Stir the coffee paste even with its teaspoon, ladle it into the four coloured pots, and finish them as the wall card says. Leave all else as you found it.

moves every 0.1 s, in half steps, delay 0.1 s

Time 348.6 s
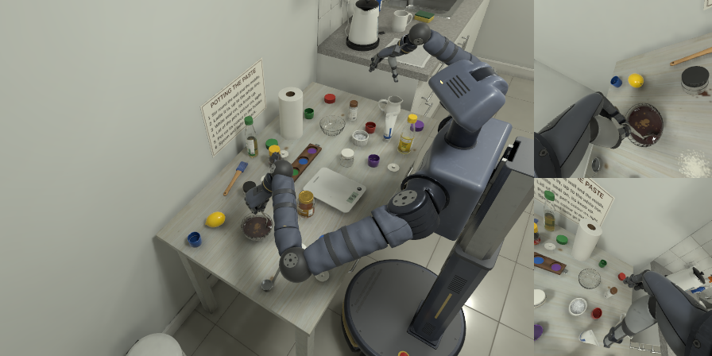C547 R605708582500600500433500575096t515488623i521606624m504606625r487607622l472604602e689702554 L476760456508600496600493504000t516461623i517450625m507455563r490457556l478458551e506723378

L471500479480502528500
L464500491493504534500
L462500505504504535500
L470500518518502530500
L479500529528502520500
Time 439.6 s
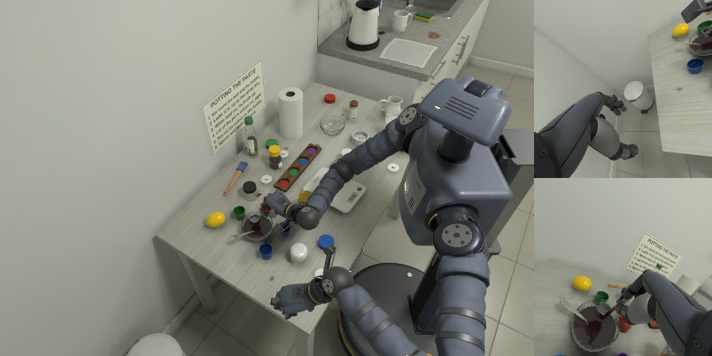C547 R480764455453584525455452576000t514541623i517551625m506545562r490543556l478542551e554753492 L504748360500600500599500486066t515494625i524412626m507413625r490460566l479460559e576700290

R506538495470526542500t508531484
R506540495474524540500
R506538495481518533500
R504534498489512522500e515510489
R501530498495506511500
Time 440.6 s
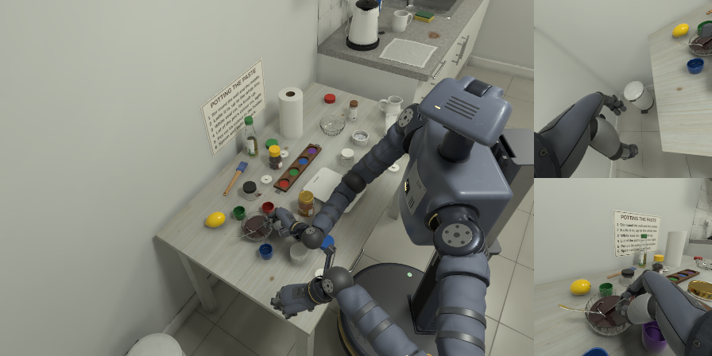C547 R481778454429568519489463592000t515541624i517551625m506545562r490543556l478542551e565761485 L504748360500600500599500486066t515494625i524412626m507413625r490460566l479460559e576700290

R498496499507500490500
R495494496512500479500
R494492495518500471500
R494488495519500470500
R495486496519500474500
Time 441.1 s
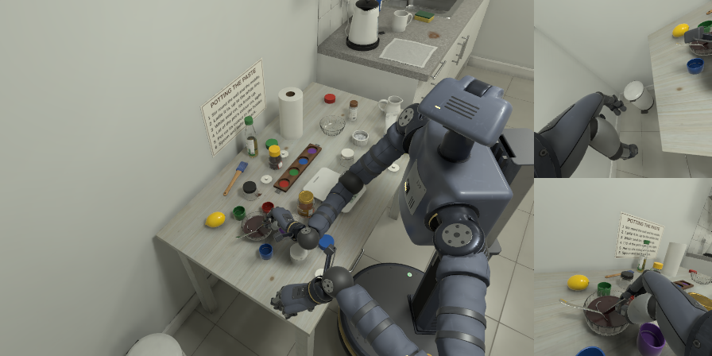C547 R480777453441576527483456588000t515541624i517551625m506545562r490543556l478542551e562759483 L504748360500600500599500486066t515494625i524412626m507413625r490460566l479460559e576700290

R497486498512500484500
R498484499504500495500
R502480501496500505500
R503478502493500510500
R503480502494500508500
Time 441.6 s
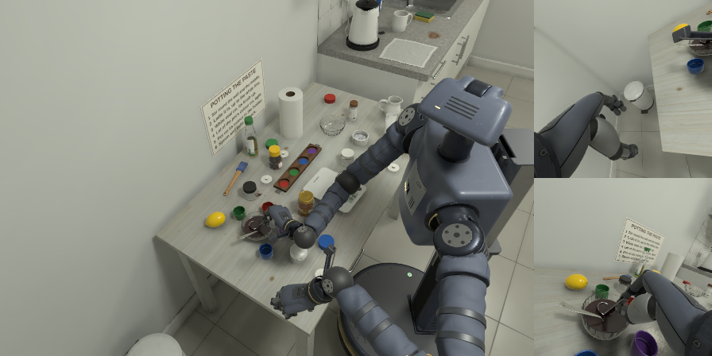C547 R480773453447579531479453586000t515541624i517551625m506545562r490543556l478542551e558757481 L504748360500600500599500486066t515494625i524412626m507413625r490460566l479460559e576700290

R502482501498500506500e494496508
R500482500502500501500
R497480500502500497500
R494478501507500487500t509532483i506470483e494496484
R493478500512500479500e499500470
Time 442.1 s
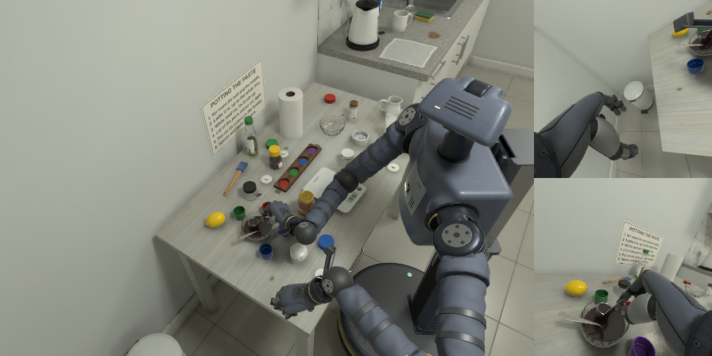C547 R480768453446579530479453586000t515541624i517551625m506545562r490543556l478542551e557756482 L504748360500600500599500486066t515494625i524412626m507413625r490460566l479460559e576700290

R492480497516500477500e498498462
R491482499516500477500e497494463
R493486500513500482500e495494472
R497490500510500490500e497496483
R500494500505500496500
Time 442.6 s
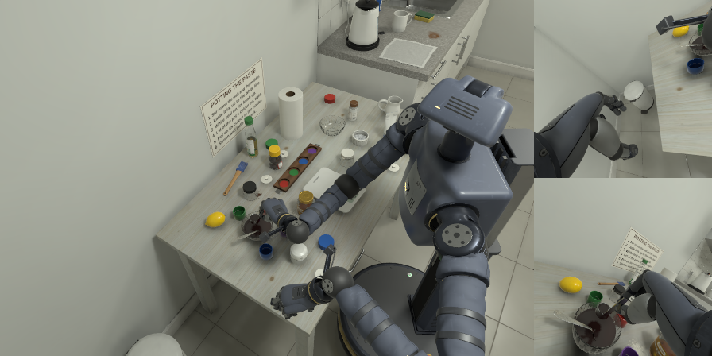C547 R478764453462583540470447580000t516541624i517551625m506545562r490543556l478542551e556755474 L504748360500600500599500486066t515494625i524412626m507413625r490460566l479460559e576699290

hold
R499500502500500500500
hold
hold
hold
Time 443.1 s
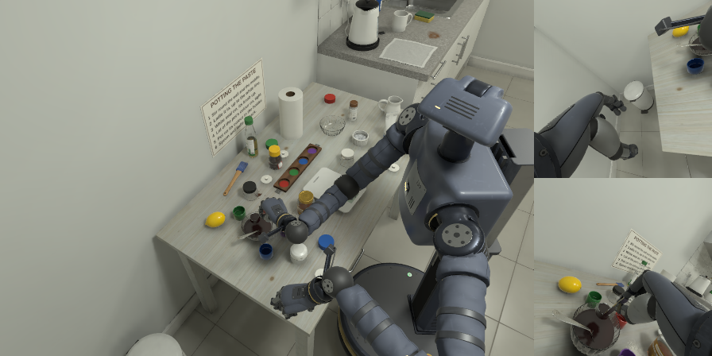C547 R478763454463583541469447579000t516541624i517551625m506545562r490543556l478542551e556755473 L504748360500600500599500486066t515494625i524412626m507413625r490460566l479460559e576700290

hold
hold
hold
hold
hold
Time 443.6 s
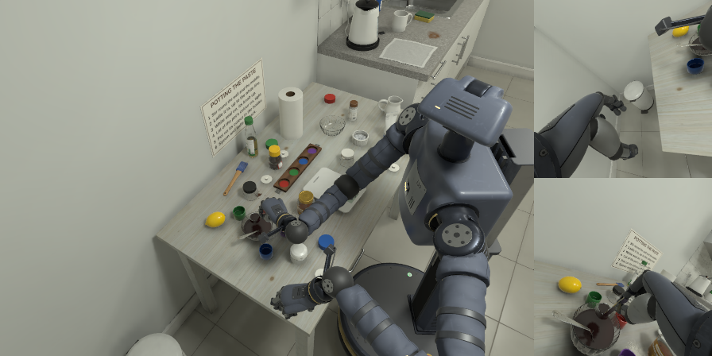C547 R478763454462583541469447579000t516541624i517551625m506545562r490543556l478542551e556755473 L504748360500600500599500486066t515494625i524412626m507413625r490460566l479460559e576700290

hold
hold
R505500496500494500500
R510500493500484500500e504506525
R518500486500470500500
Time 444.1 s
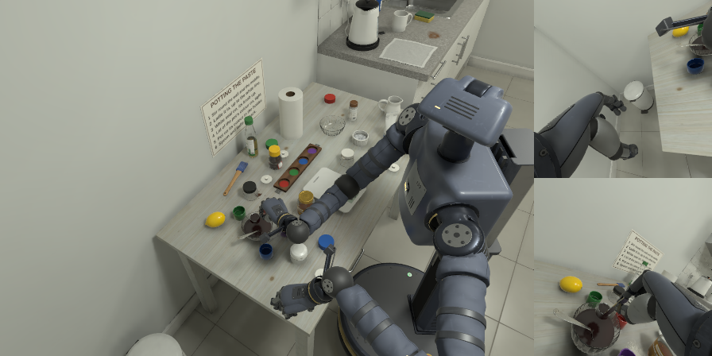C547 R479763453461583540467447578000t516541624i517551625m506545562r490543556l478542551e556755474 L504748360500600501599500486066t515494625i524412626m507413625r490460566l479460559e576700290

R523498482500456500500
R530500475500446500500
R534500473500438500500
R535500471501434498500e530510588
R533500472501434498500e525498592
